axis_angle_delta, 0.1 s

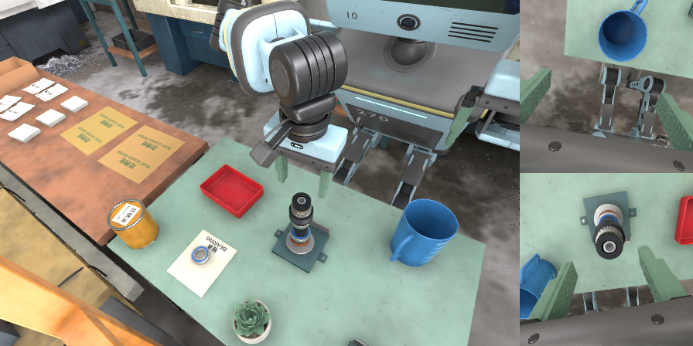R 553 -35 252, 0 0 -100, 10 -99 0, 65. L 384 199 306, 0 0 -100, 0 -100 0, 110. Base. Camera 823 114 625, -49 -45 -74, -59 80 -9

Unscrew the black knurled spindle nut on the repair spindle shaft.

right position: 0.1 0.0 0.0; rotation: -0.16 -0.22 -0.96 0.9
left position: 0.0 0.0 0.0
base: 0.0 0.0 0.0
